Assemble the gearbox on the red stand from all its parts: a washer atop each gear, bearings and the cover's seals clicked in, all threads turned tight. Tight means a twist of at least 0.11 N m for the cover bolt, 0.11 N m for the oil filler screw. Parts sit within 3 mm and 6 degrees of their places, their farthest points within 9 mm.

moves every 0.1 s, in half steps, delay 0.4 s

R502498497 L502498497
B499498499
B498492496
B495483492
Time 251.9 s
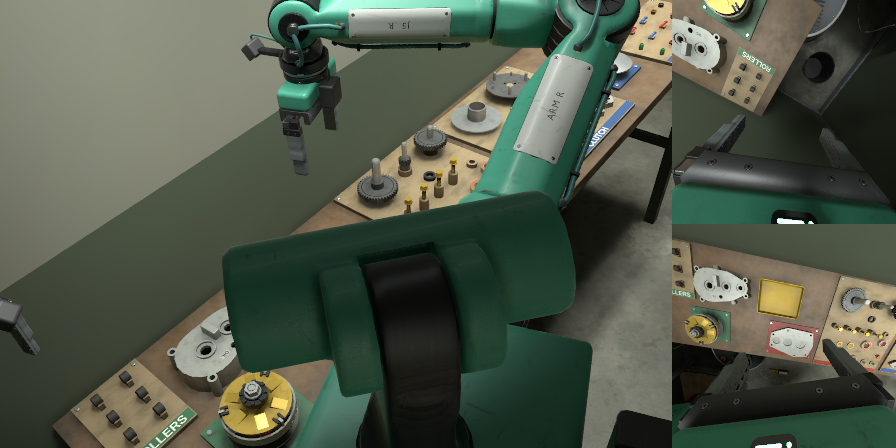C542 R478640450499600500536500593110e571592437 L381655357500600499463500407110e380617266

B492473488
B489465484
B487457481
B485451478
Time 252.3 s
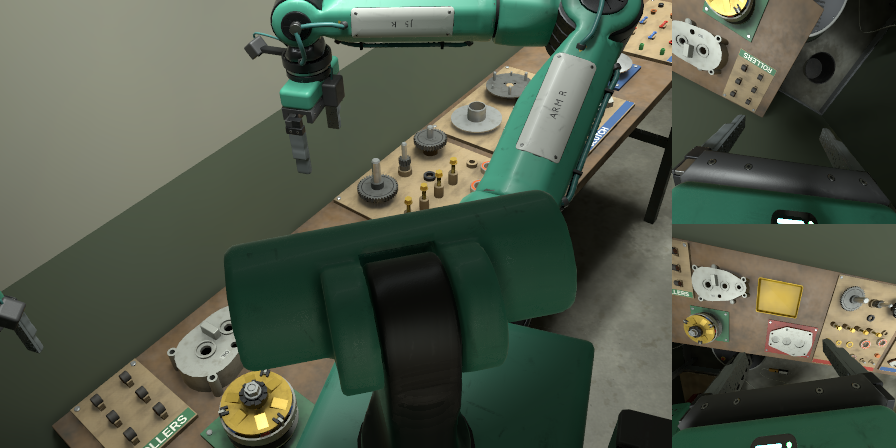C542 R480640451500600500537500593110e572592437 L382655359501600500463500407110e381617267

B483445475
B482441472
B480436470
B479433469
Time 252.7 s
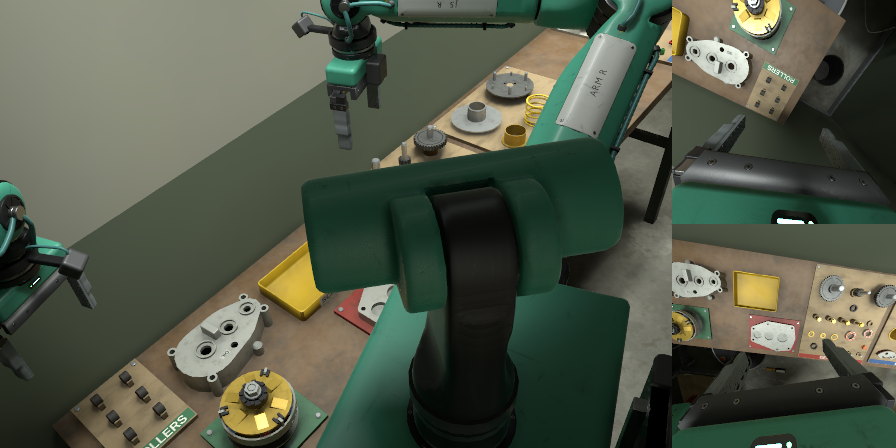C542 R498640466499600500541500591110e588592446 L396655378501600499458500409110e389617284

B478431468
B479431468
B479432468
B479434469
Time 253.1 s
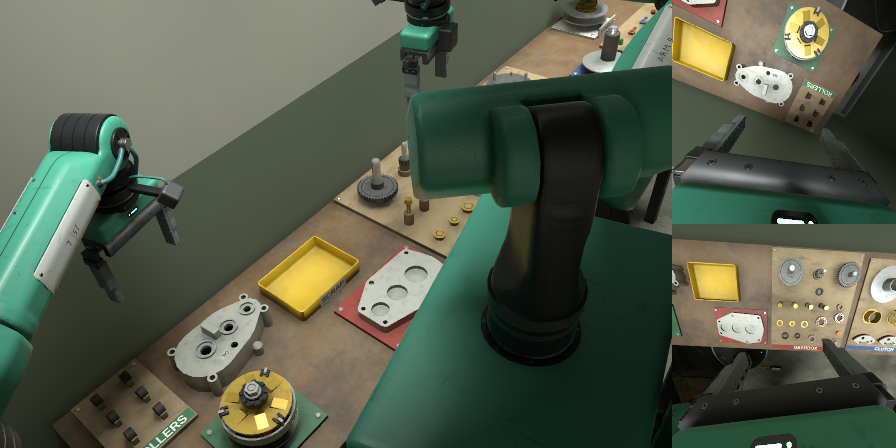C542 R529640487499600500549500587110e615592459 L420655408501600499451500413110e404617314

B480438471
L499498494 B482441473
B484447475
B485453478
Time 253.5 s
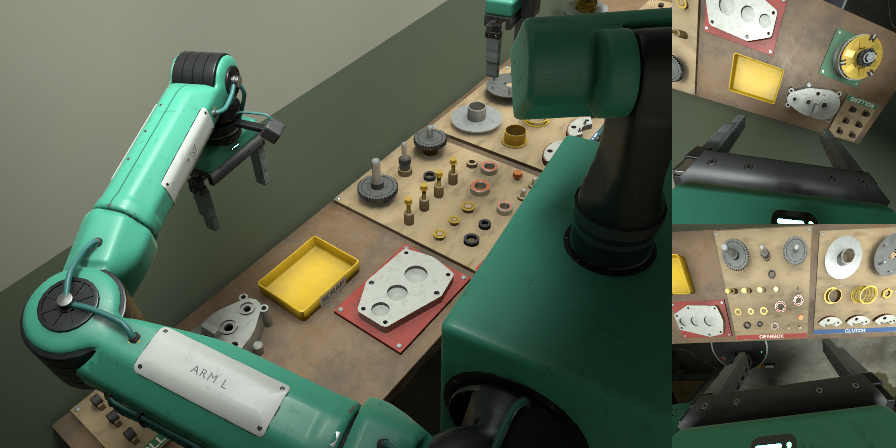C542 R566640508499600500557500582110e649592473 L450655440500600499443499418110e426617347

B488460481
B490468485
B493476489
B495485493
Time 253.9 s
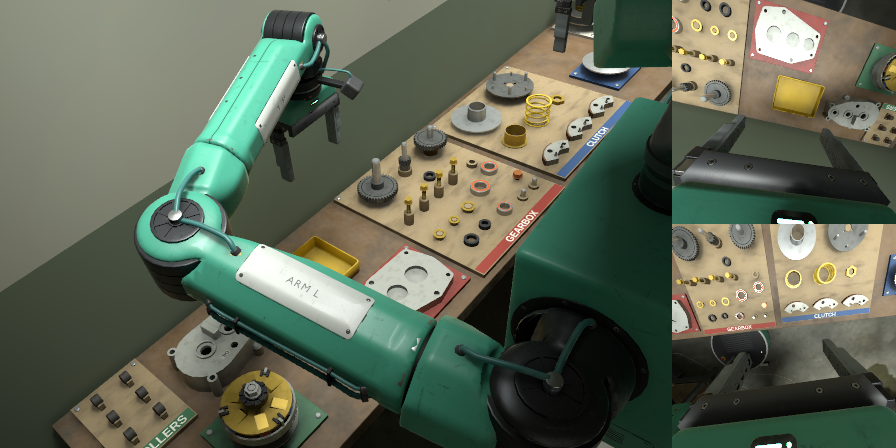C542 R598640523499600500563500578110e679592481 L477655464500600499437499422110e446617374

B499493497
hold
hold
hold
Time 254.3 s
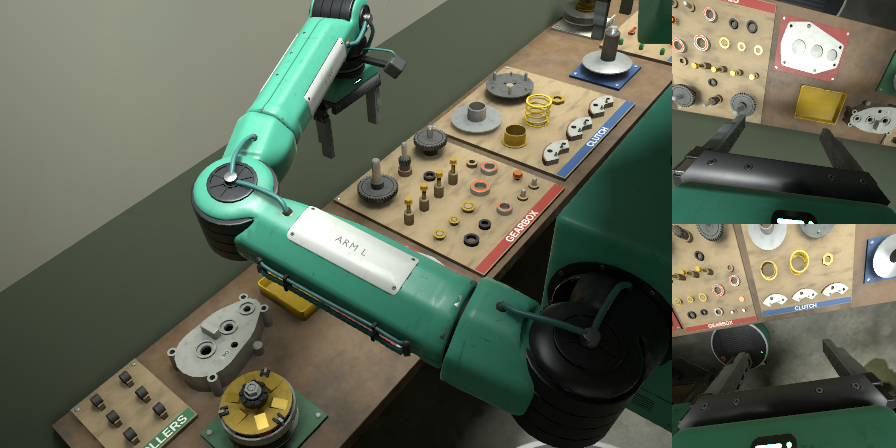C542 R616640530499600500566500575110e698592486 L493655476500600499434499425110e461617390

hold
hold
hold
hold
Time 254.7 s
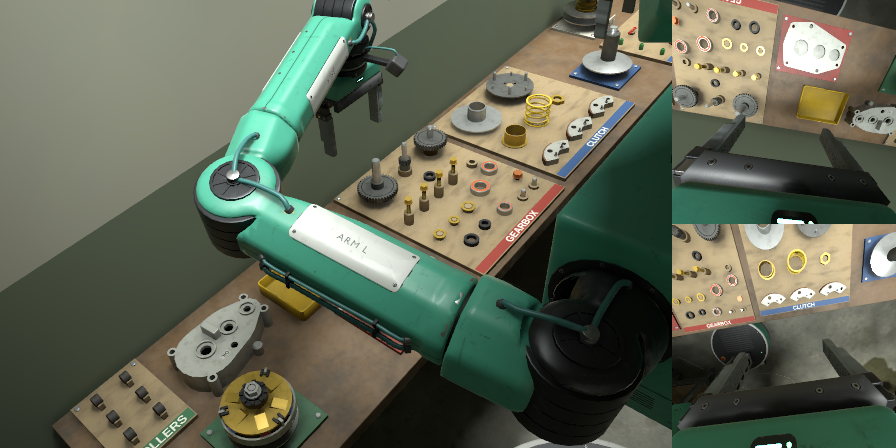C542 R616640530500600500566500575110e699592486 L492655476500600499434500425110e461617390

hold
hold
hold
R492498490500500500460 L492498487
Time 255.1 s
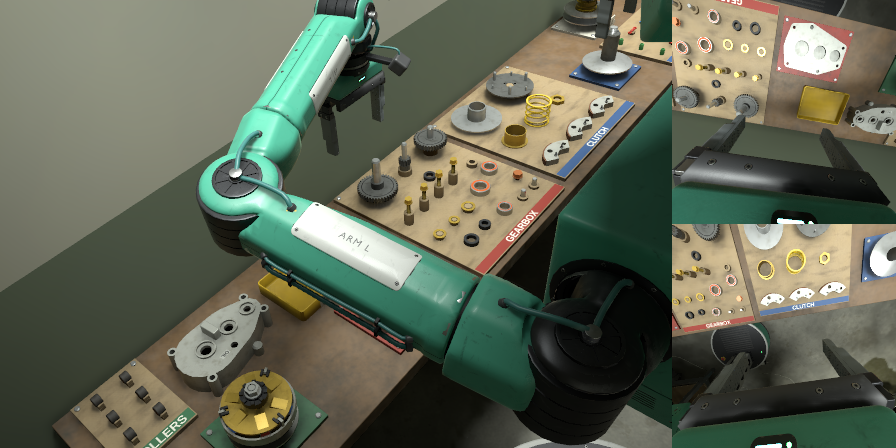C542 R617640530499600500566500575110e699592486 L493655476500600499434499425110e461617391

R476498479500500500460 L477498470
R452510463500500500460 L455498448
R434530448500500500460 L438498427
R425548443500500500460 L427498415
R425560443 L425498411
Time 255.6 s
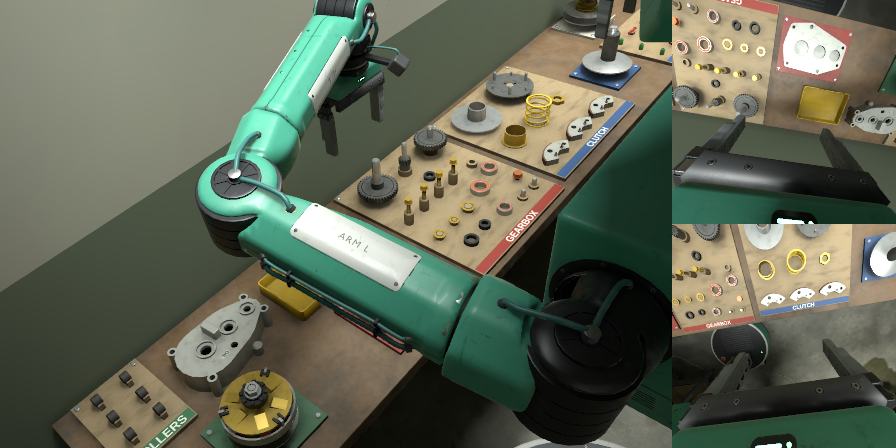C542 R616640530499600500566500575106e699592486 L493655476500600499434499425110e460617390

R430568446 L425498411
R434574448 L426498412
R439580452 L424498413
R442584454500500500500 L424498413500500500500
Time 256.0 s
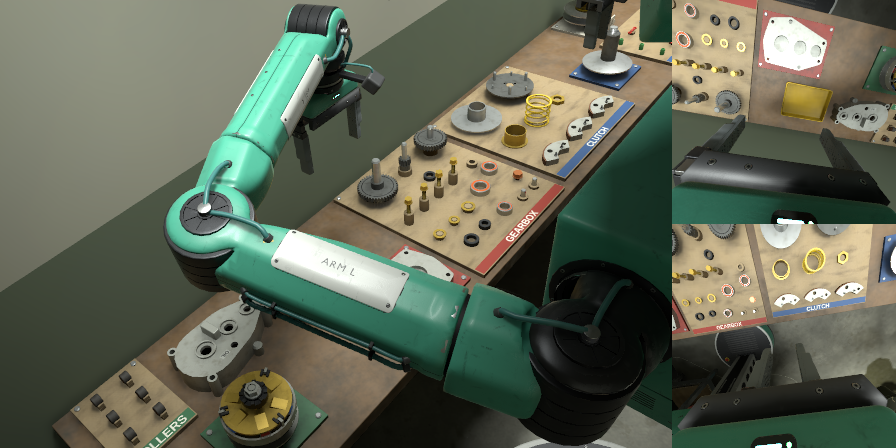C542 R604646521500600500566500575027e693593493 L481655463500600499434500425110e453618376

R447588457 L425498411
R451592462 L425500411
R459598468 L424500413
R466602472 L425498414
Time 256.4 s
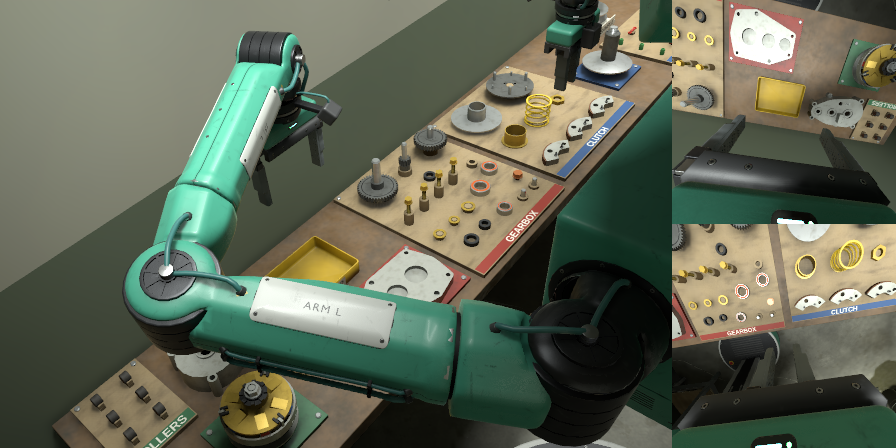C542 R589661511500600500566500575026e680589502 L465655445500600500434500425110e446621356

R474604478 L426498412
R482602483499500502500 L426498412502500501500
R489590491 L432498421
R496568495 L445498434
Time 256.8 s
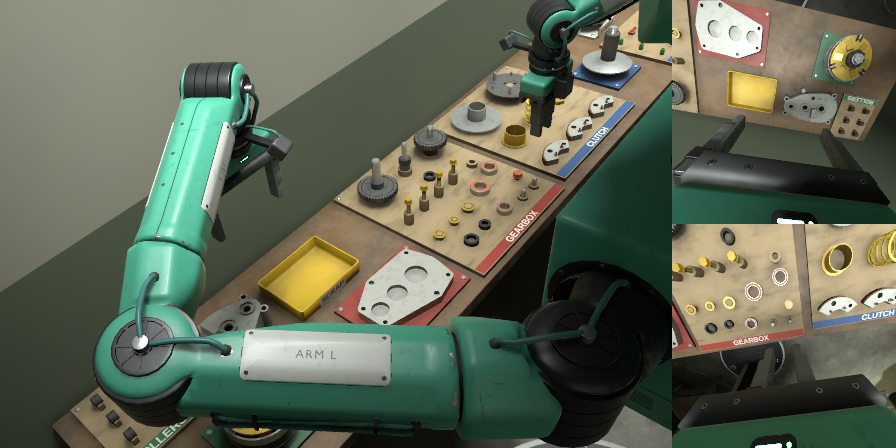C542 R579681504501600500566499575026e661584510 L449655427500600500434500425110e444623337

R499542497 L464498457
R501518498 L485498480
L497496493
hold
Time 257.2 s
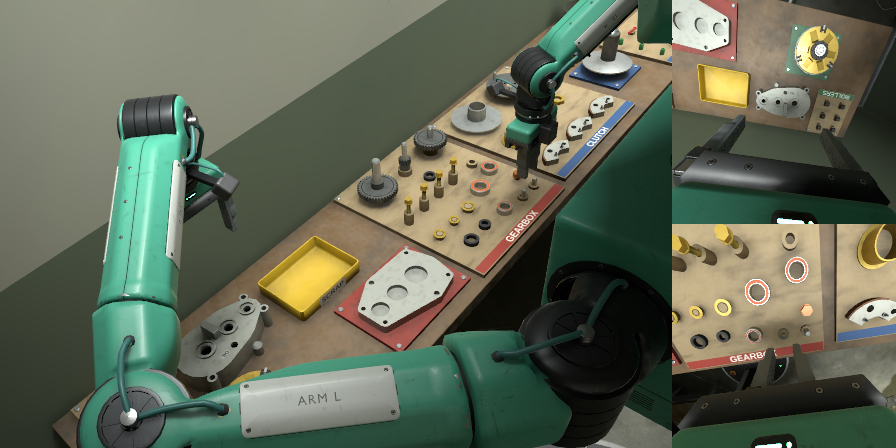C542 R574702500501600500566500575026e644587518 L433655410500600501434501425110e445625320

L503498499
hold
hold
hold
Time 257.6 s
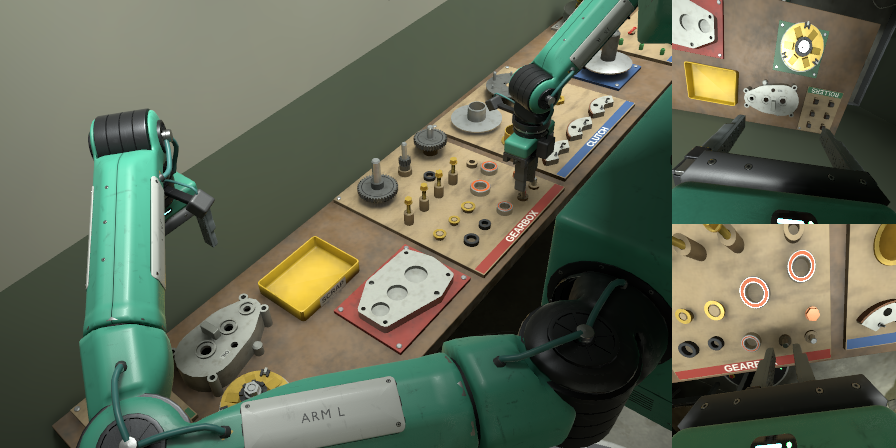C542 R574707500500600500566500575026e640590519 L428655404500600500433501425110e445626316

R502506501
R502522504
R502530504
R502528501
R503518499502500501474
hold
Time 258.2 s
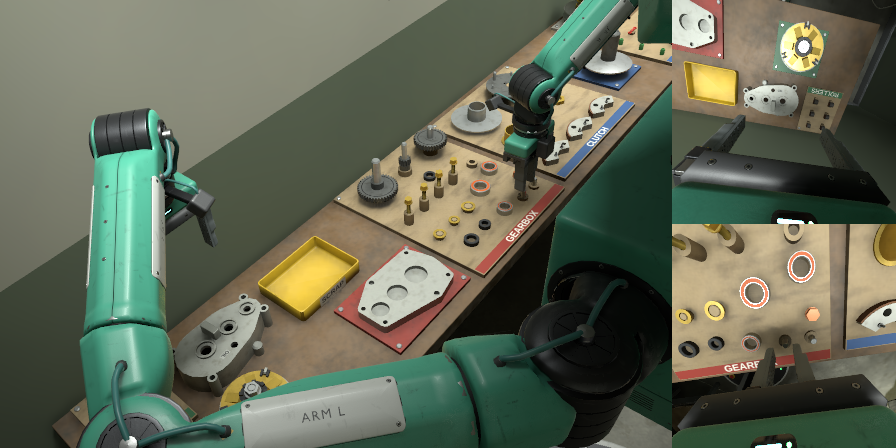C542 R574708500500600500566500575026e640590519 L429655404500600500434500425110e445626316

hold
hold
hold
hold
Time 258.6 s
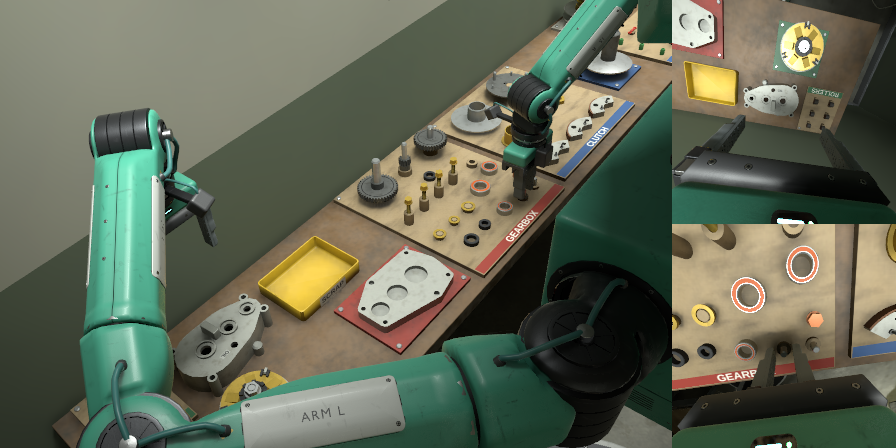C542 R574714501500600500566500575016e637593521 L428655404500600500434500425110e445626316

R496490495
R489472491
R470462477
R440462457
R418474443
R410482437
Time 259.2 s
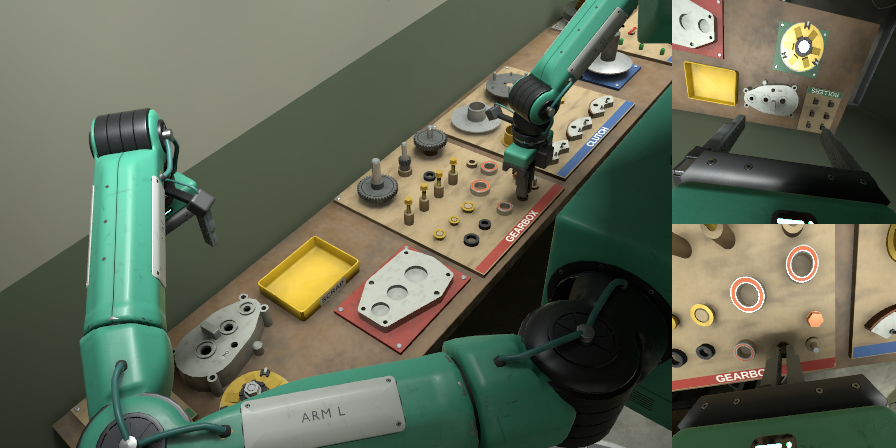C542 R574713500500600500566500575009e636593521 L429655404500600500434500425110e445626316

R409486434
R411488435
R409492434
R414494438
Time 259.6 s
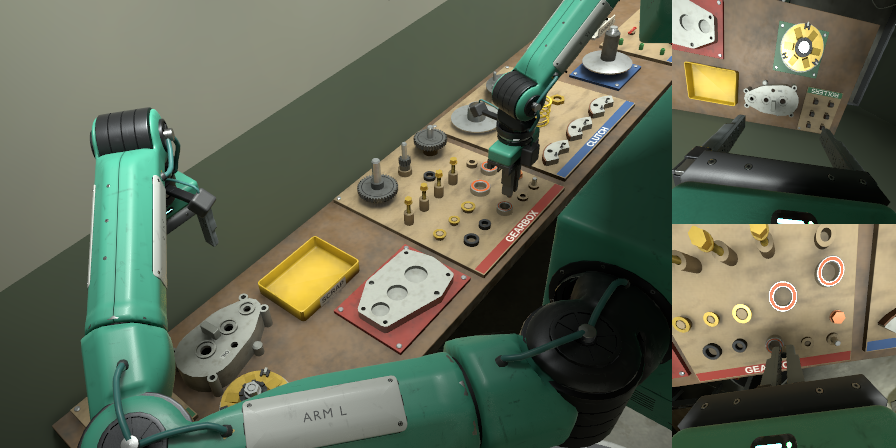C542 R563706493500600501566499575009e624587519 L429655404500600500434500425110e445625316

R445496461
hold
R500498500
hold
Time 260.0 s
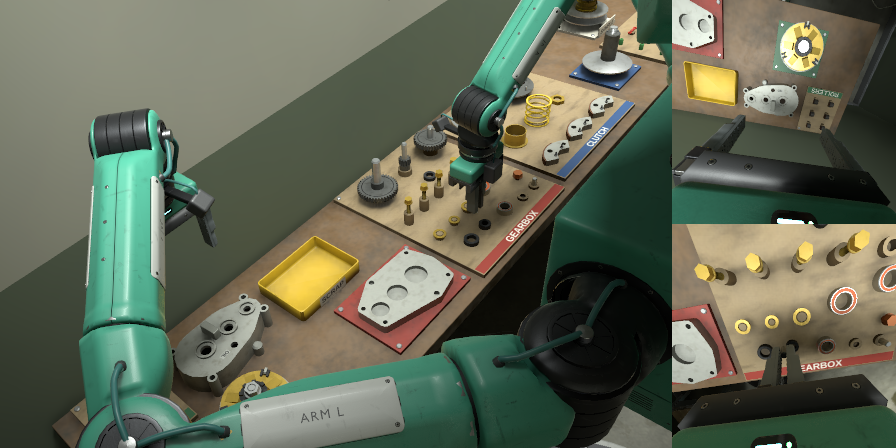C542 R543704479500600501566499575009e602588517 L428655404500600500434500425110e445625316

hold
R503478502e517506507
R508454506e533496508
R524432518
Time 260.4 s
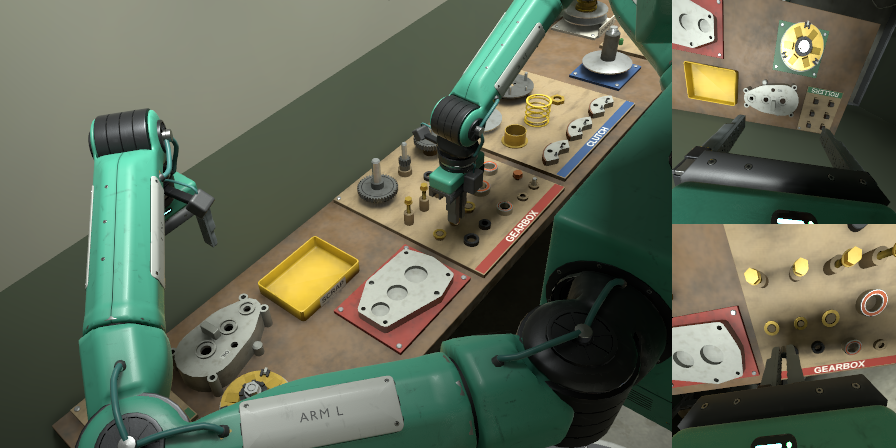C542 R536704475500600500567500575009e599598520 L428655404500600500434500425110e445625316

R541422532
R555422544
R561428553
R568440557
